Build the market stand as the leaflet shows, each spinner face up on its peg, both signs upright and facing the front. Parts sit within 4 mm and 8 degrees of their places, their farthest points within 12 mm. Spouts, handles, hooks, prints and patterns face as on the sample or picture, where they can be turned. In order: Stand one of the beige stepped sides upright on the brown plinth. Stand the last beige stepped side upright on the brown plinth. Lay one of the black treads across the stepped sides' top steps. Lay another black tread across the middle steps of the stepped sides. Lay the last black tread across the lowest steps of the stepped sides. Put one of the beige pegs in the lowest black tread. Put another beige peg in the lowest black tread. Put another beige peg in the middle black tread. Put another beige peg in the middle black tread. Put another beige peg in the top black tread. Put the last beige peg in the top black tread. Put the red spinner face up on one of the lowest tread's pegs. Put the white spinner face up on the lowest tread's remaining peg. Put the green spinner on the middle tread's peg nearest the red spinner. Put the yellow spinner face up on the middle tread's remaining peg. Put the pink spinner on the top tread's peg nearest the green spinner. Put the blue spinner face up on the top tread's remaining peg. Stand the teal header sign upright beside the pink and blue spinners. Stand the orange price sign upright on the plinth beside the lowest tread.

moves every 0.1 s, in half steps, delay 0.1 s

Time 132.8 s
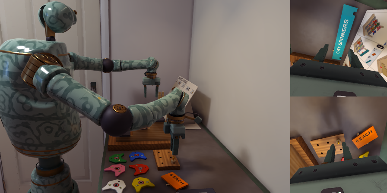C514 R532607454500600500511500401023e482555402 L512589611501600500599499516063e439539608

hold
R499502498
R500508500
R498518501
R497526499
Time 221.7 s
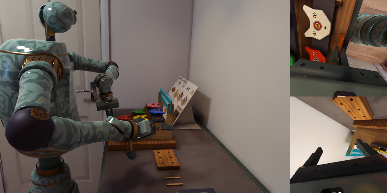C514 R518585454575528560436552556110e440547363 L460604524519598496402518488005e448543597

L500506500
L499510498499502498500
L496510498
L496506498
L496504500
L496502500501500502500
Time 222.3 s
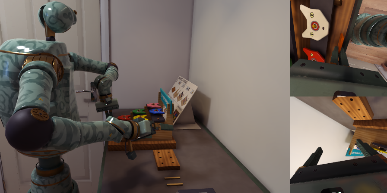C514 R518585454575528560436552556110e440547363 L460606523519598496402519489005e448545597

L498504504501500509500
L502506506501500516500
L505508504505498523500
L506510498510498527500
L505512497509500518500
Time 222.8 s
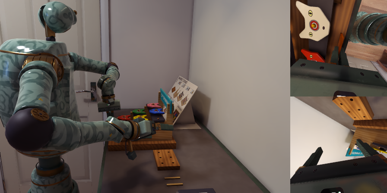C514 R518585454575528560436552556110e440547363 L461607524509600497401509489005e448544597

L502510499
L500510500
L500512500
L500512500
R500500500 L500508500
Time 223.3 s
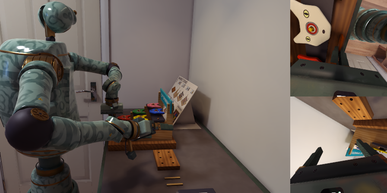C514 R518585454575528560436552556110e440547363 L461611524502600501401502489005e450544593

hold
hold
hold
L500502500500500500511
hold
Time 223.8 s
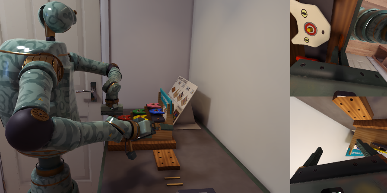C514 R518585454575528560436552556110e440547363 L461612524502600501401502489006e450545593

hold
hold
hold
hold
hold
L497482499
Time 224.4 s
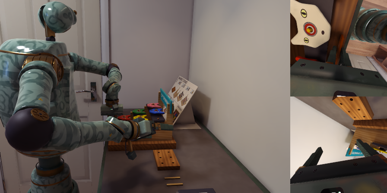C514 R518585454575528560436552556110e440547363 L461612524502600501401502489016e450545593

L497462499
L500440500
L500426500
L498434501
L500454500
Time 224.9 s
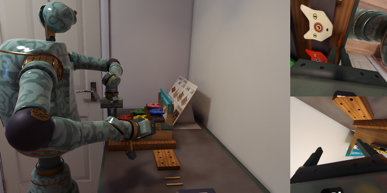C514 R518585454575528560436552556110e440547363 L461600523502600501401502489016e452536594

L500476500
hold
hold
hold
L496494509500500500540
L497486521500500500540
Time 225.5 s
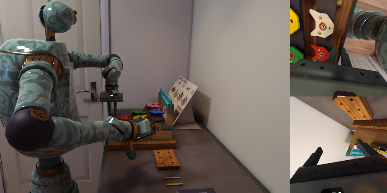C514 R518585454575528560436552556110e440547363 L461594523502600501401502489016e452531594

L496474538500500500540
L493464552500500500526
L491454565
L489448573
L490450567
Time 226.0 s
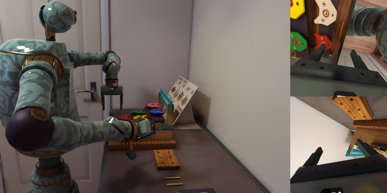C514 R518585454575528560436552556110e440547363 L460586534502600501401502489080e445526605

L491460557
L495472541
L495480527
L497490514
hold
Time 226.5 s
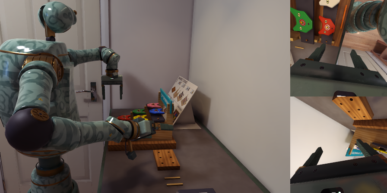C514 R518585454575528560436552556110e440547363 L458577548502600500401502489080e432520615

L500500500
hold
hold
hold
hold
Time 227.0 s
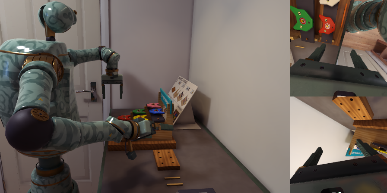C514 R518585454575528560436552556110e440547363 L458577548502600501401502489080e432520615

hold
hold
hold
hold
hold
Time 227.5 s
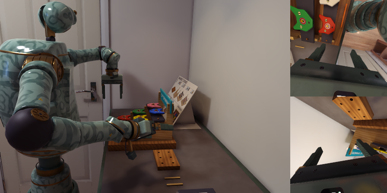C514 R518585454575528560436552556110e440547363 L458577548502600501401502489080e432520615

done
